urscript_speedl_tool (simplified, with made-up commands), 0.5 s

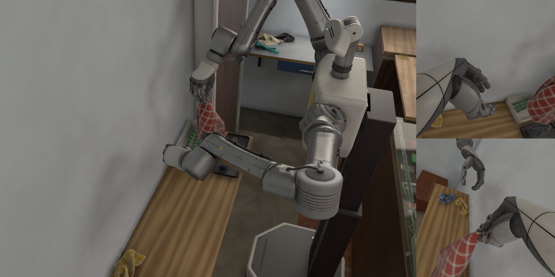R -10 811 1150, -4 100 3, -70 -1 -72, 0, tips 18 45 135, 27 53 135, 8 53 137, -12 52 132. L -75 877 927, 21 68 70, 96 0 -29, 36, tips 14 -25 134, 25 -77 135, 6 -77 135, -12 -77 132. Base. Camera 1371, 1 66 75, 100 -1 0

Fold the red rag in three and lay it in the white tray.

right: speedl(in_tool([0.009, 0.000, -0.018, -0.07, -0.43, -0.46]), a=5)
right: rq_move(255)
right: set_thumb([0.000, 0.000, 0.000])
right: set_index([0.000, 0.000, 0.000])
right: set_middle([0.000, 0.000, 0.000])
right: set_ring([0.000, 0.000, 0.000])
left: speedl(in_tool([-0.008, 0.006, 0.013, 0.00, 0.09, 0.00]), a=5)
left: rq_move(167)
left: set_thumb([0.000, 0.000, 0.000])
left: set_index([0.000, 0.000, 0.000])
left: set_middle([0.000, 0.000, 0.000])
left: set_ring([0.000, 0.000, 0.000])
set_base([0.000, 0.000, 0.000])
